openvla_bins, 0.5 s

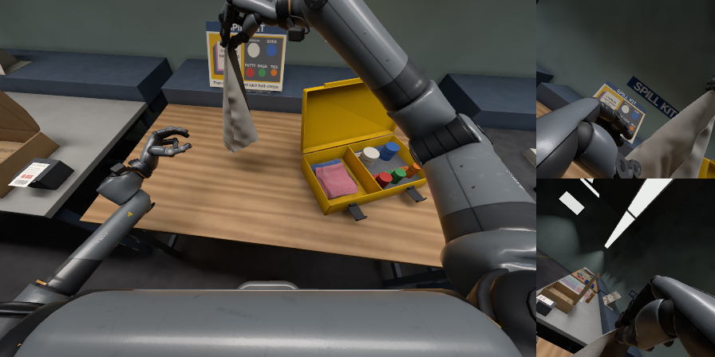R -97 -327 425, -64 27 72, -72 -56 -42, 0, tips 16 38 125, 24 50 125, 6 50 126, -14 43 56. L -263 -122 564, 92 -25 31, 34 89 -30, 30, tips 17 -23 124, 26 -70 125, 6 -70 125, -13 -40 66. Base. Head 0 55. Camera 655, 0 -57 -82

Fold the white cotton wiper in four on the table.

128 128 128 128 128 128 0 128 128 128 128 128 128 128 128 128 128 128 128 128 128 128 128 128 128 80 128 128 128 128 128 128 128 128 128 128 128 128 128 128 128 128 128
